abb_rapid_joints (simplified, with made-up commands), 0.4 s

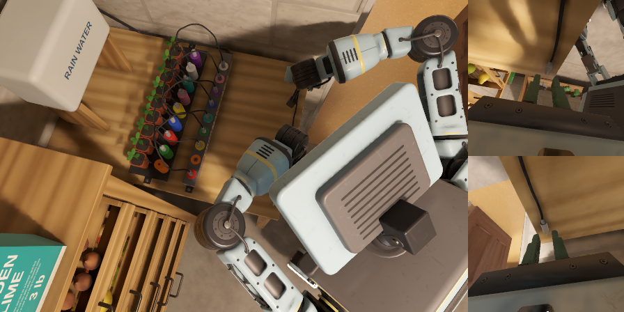R joints 146 43 -122 105 -97 85 -59, 549 -312 45, 19 -38 -91, 88 47 -1, 24. L joints 138 0 -108 97 -58 102 28, 361 41 46, -27 52 -81, -89 -46 0, 24. Torso joints 353. Base. Camera 320 202 1030, 22 -16 -96, -73 -68 -5
T_ROB_R: MoveAbsJ [146.2,42.5,-122.2,105.3,-97.3,84.7,-58.6], v10, fine, tool0;
T_ROB_R: g_MoveTo 24.1;
T_ROB_L: MoveAbsJ [137.5,0.4,-108.5,97.2,-58.0,102.0,28.0], v10, fine, tool0;
T_ROB_L: g_MoveTo 23.8;
Set_torso [353.2];
Set_base [0.0,0.0,0.0];

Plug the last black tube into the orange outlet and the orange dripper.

T_ROB_R: MoveAbsJ [144.3,42.2,-122.7,105.2,-98.8,83.6,-57.1], v50, fine, tool0;
T_ROB_R: g_MoveTo 21.5;
T_ROB_L: MoveAbsJ [135.7,-0.2,-109.7,96.8,-59.6,100.8,28.1], v50, fine, tool0;
T_ROB_L: g_MoveTo 22.0;
